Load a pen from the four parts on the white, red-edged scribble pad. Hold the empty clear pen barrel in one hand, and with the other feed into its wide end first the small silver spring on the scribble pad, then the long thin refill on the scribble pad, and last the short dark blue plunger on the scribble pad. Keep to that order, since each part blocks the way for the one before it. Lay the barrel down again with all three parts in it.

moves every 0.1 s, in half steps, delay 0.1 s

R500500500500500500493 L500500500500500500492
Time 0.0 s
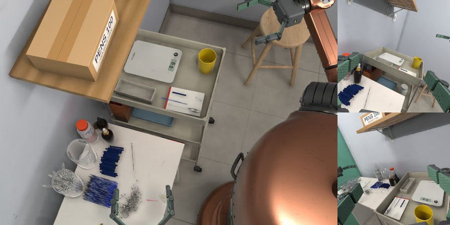C567 R559721422405507469469501595138e651765377 L475740292495507600600500505138e533770168

R496504500508494498500 L506502514494504506500
R490510502520486498486 L513508534486512516485
R484514504532480495500 L521512554479518526500
R480518506538476495492 L523518561475522531488
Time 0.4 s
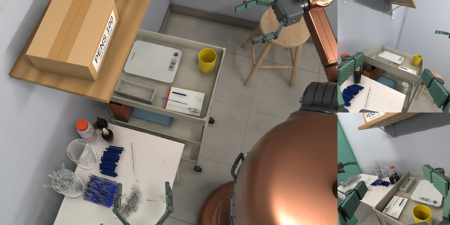C567 R558722422407511464463493593123e650764381 L476741296499512599600508500123e527768168

R480520504542476493500 L525518563473522533500
R482520504542476493489 L525518563473522533488
R482520504542476493500 L525518563473522535500
R482520504542474493488 L525518563473522535489
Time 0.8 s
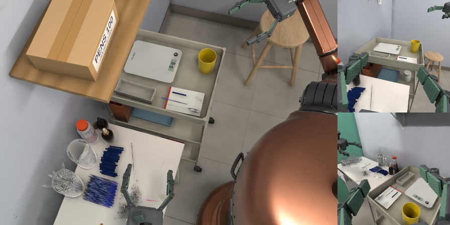C567 R555725423413522457452476585109e647761388 L480744305507526596596523487108e515764171

R480518504542474493500 L525518563473524533500
R480518504542474493488 L525516563473524533489
R480518506540476493500e491458548 L525516563473524533500
R482520506540476493489e505446544 L525516563473522533488
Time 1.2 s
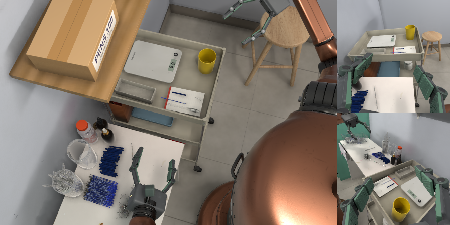C567 R552729424422538451438458566093e644754398 L485747317513543589586539468093e496756182

R482520506540476493500e507444542 L525516563473522533500
R482520504542474493489 L523516563473522535488
R482520506542474493500e499450538 L523516563473522535500
R482518506542476493489e505442536 L523516563473522533489
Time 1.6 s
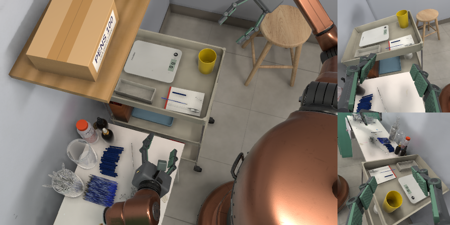C567 R549732425431553450428448546079e644746405 L489750328514559580572549451078e483747197

R482518506542476493500e507440534 L525516561473522533500
R482518504542476493488e501448532 L525516561473522533488
R480520504542474493500 L525516563475522535500
R480520506540474493489 L523516563475522533488
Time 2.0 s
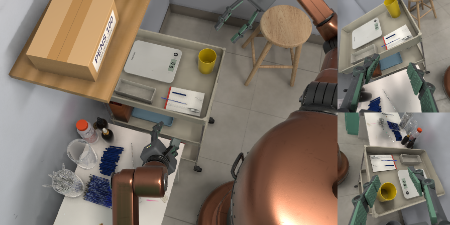C567 R546736426440567455421443522063e644737411 L493753339511573568555552435062e474738214

R482518508540474495500 L523514563473522535500
R482518506540476495489 L523514563473522533489
R482518506542476495500 L523514563473522535500
R480518506542476493488 L523516563473522533488
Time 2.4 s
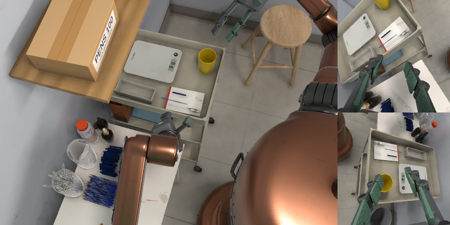C567 R542739428449578464417444497049e642732415 L497756349504583555536550421047e469727234

R480518506542474493500 L523516563475522535500
R482518506542474493489 L525516563475522533489
R482518508542474495500 L525514563475522533500e525444619
R482518506540476495489 L523514561475522533489
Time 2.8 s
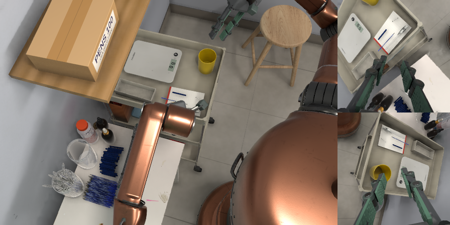C567 R539742429457587477417451471034e639726418 L501759360494590542516543411033e471717254

R482518506540476495500 L523514561475522535500
R480518506540476495489 L523514563475522535489
R480518506542474493500 L523516561475522535500
R482516508542474493491 L523520559473522533493
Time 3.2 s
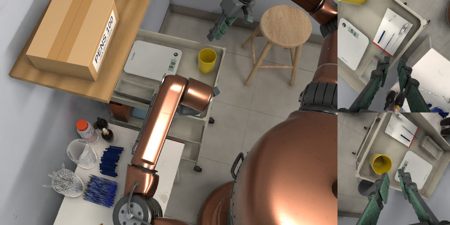C567 R536746430462592492422463450020e638722420 L505761371480593530498530405018e479707274

R482516506542474493500 L519534552475522533500
R484518506540474495497 L515548542475524533500
R488518504540474495500 L511564528477522533500
R492520502540474495500 L504576514477522531500e555512555
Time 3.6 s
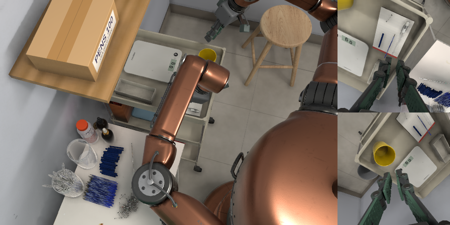C567 R533749432466594508429480432013e637717422 L508769378466592519481513403014e490703288

R496518502540476495500 L502576504481518526500
R498518500536478495500 L500562500486514520500
R498514500526484495500 L500540498492508512500
L500520498496504506500
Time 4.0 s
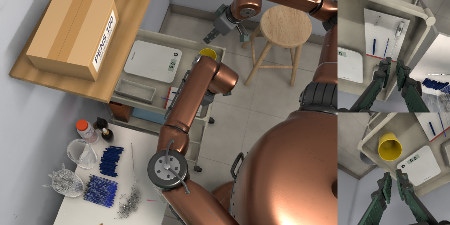C567 R533752432467591523438498421013e638715422 L508780379456589514472501404014e496706294

R500502500506496500500
L500502500
hold
R500498498
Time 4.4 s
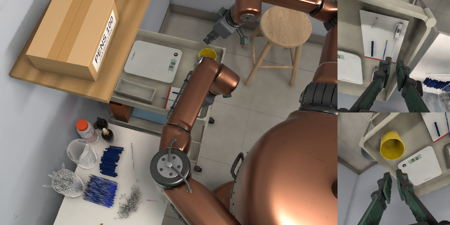C567 R533752432466591525440500420013e638715422 L508781379455588513471500404014e497706295

hold
hold
hold
R500498496
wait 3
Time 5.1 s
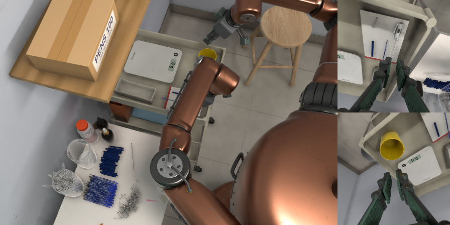C567 R533752432466591525440500420013e638715422 L508781379455588513471500404014e497706295

L500500498
L502512500
L506526502
L510542506
L512550506500498500500
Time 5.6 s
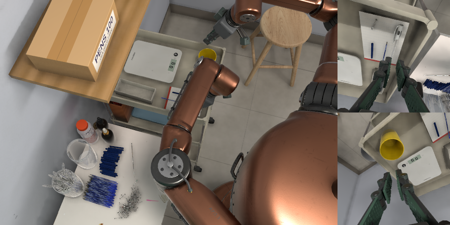C567 R533752432466591525440500420013e638715422 L509783379455588513471500404014e497707295

L510548506
L506540504
L502530500
L502524498
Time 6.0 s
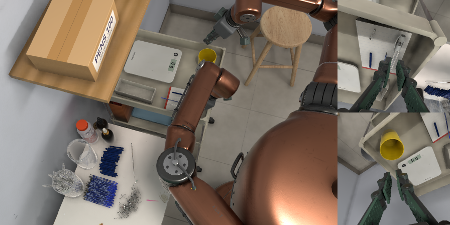C567 R533752432466591525440500420013e638715422 L510791380455588513472500404014e501711297

hold
hold
L500502500
L500500500500500500485
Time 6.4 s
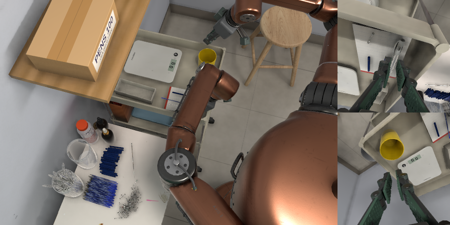C567 R533752432466591525440500420013e638715422 L510793380455588513472500404014e501712297

hold
hold
hold
hold
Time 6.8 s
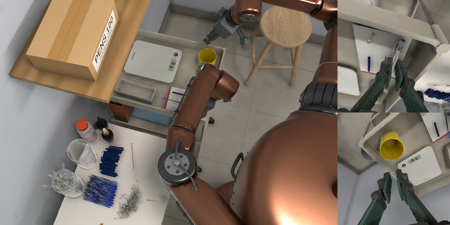C567 R533752432466591525440500420013e638715422 L510793380455588513472500404008e501713297

hold
hold
hold
hold
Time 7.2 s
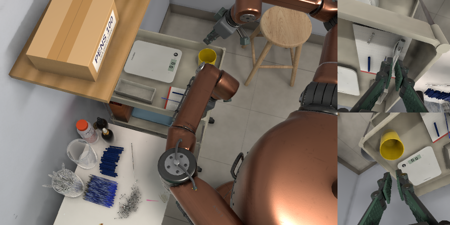C567 R533752432466591525440500420013e638715422 L510793380455588513472500404007e501713297

hold
L500484498
L500466498
L500436498e488472496
L500414498500498500500e486460496
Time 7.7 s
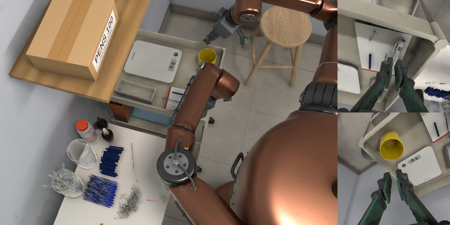C567 R533752432466591525440500420013e638715422 L510790380455588513472500404007e501711297

L498406494500490496500e488458500
L496412490498480492500e492460502
L492432486496470486500
L492448482494462482500
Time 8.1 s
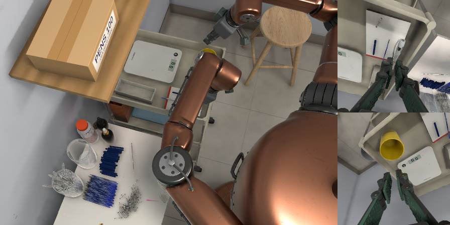C567 R533752432466591525440500420013e638715422 L510774379458590509480500402007e498704296

L490464480494458480500
L492474478494456480500
L492482478494456480500e504486504
L492484478496456480500e500486502
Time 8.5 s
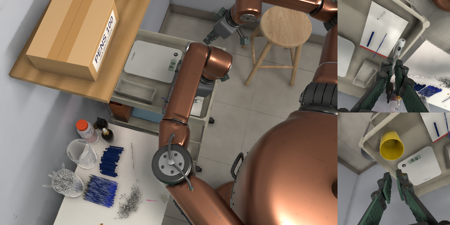C567 R533752432466591525440500420013e638715422 L508769376468595496504497400007e499702297

L490486480496456482500e500488500
L490488478496456480500e496492498
L490490478494456480500e498488500
L490490478494456480500e494488494
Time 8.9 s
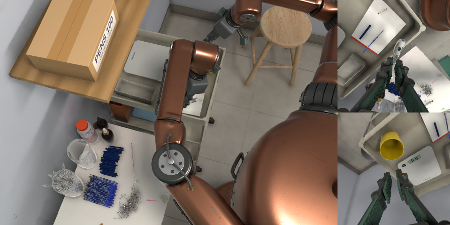C567 R533752432466591525440500420013e638715422 L506768373479597488526493404007e499701297

L492488480494456480500e496498496
L490488480496456480500e490504490
L490490478496456480500e488502492
L490490478496456480500e484496488
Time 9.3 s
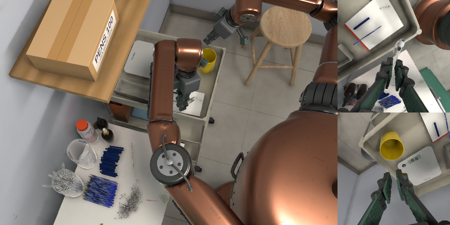C567 R533752432466591525440500420013e638715422 L505766369496598481550485415007e497700296

L492490478494456478500e486502486
L492488480494456478500
L492490480494456478500
L492490480496456480500
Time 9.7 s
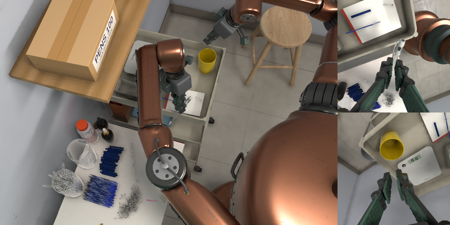C567 R533752432466591525440500420013e638715422 L503764366514597478568475431007e495701294

L492490480496456480500
L492488480496456480500
L490490480494458478500
L490490480494458478500
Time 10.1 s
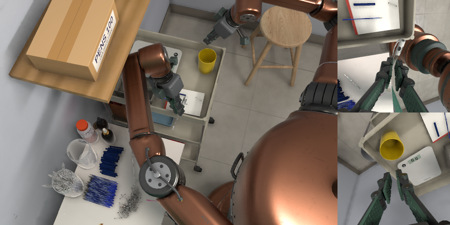C567 R533752432466591525440500420013e638715422 L502762363529594481579465450007e491704289

L492490480494456478500
R500500496 L490488480494456480500
R496510482 L492488480496456480500
R491520462 L490488480496456480500
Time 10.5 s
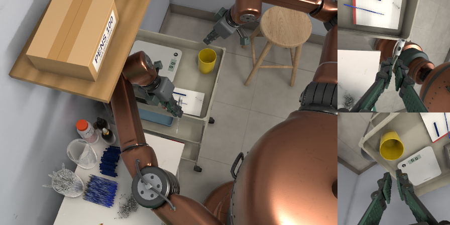C567 R532753431466591525440500420013e638715422 L500760360544589487584454472007e486708283

R483536436 L492490482496456478500
R478546414 L490490480494456478500
R474554401e454500517 L490490480494456478500
R474558395e444506519 L490488480494456478500
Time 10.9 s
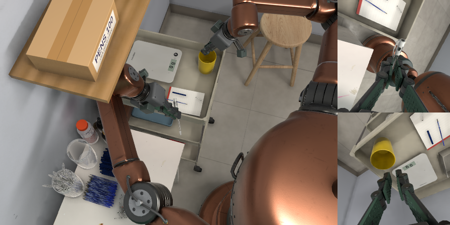C567 R529760419467591525440500420013e634714424 L498759357556583497582444495007e481714275

R474558395e430510520 L490488482496456478500
R474560395e426522520 L490488482496456478500
R474562397e418542514 L492490482496458478500
R476564403498498500500e418564504 L492490482494456478500
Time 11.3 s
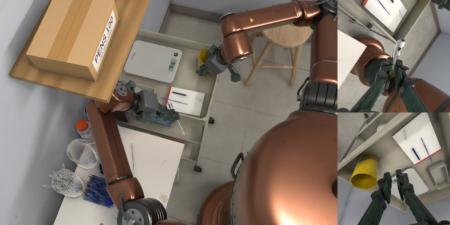C567 R524770402467591526439501420013e622717427 L497757354565575511574434517007e477721265

R482570426 L490490482494456478500
R489572454 L490488482494456480500
R496564478 L490488480496456480500
R500548492 L490488482496460480500e497548436
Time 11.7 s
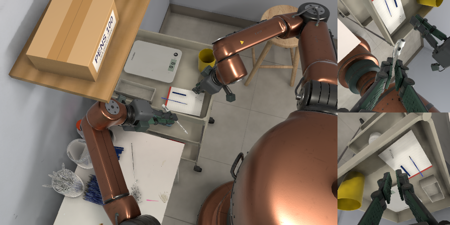C567 R522781393467591525440500420013e615728426 L495755352569568525559428536007e475728254

R500528498 L492492486496472484500e503538456
L496496492498484490500e504522478
hold
hold
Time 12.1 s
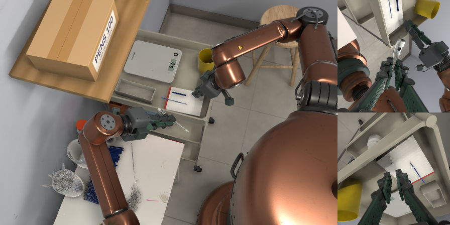C567 R522785393467591525440500420013e615729426 L494754350569564533549425544007e475733248

hold
hold
R500512498
R500526498
R500538498
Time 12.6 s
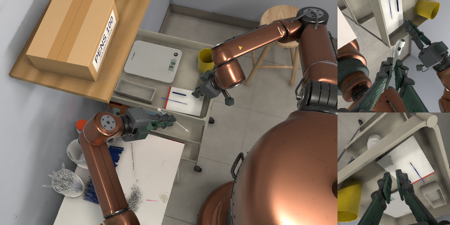C567 R522787392467591525440500420013e616730425 L494754350569564533548425545007e475733248

R500540500500498500500
R500534500
R500526500e506518490
R500516498e504514494
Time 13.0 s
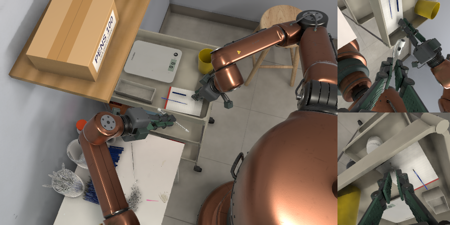C567 R522793393467591525441500419013e617732424 L494754350569564533549425544007e475733248

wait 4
R500502500
hold
R500502500500500500493
R500502500500500500493
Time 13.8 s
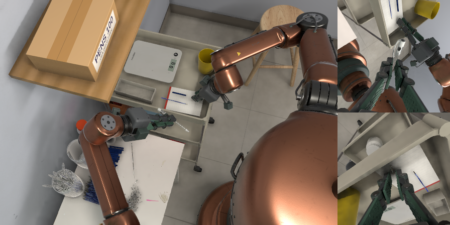C567 R522794392466591525441500419013e617733424 L494754350569564533549425544007e475733248

R500502500500500500494
R500502500500500500493
hold
hold
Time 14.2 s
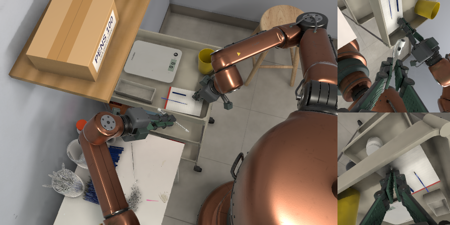C567 R522794392467591525441500419003e617733424 L494754350569564533549425544007e475733248

hold
hold
hold
hold
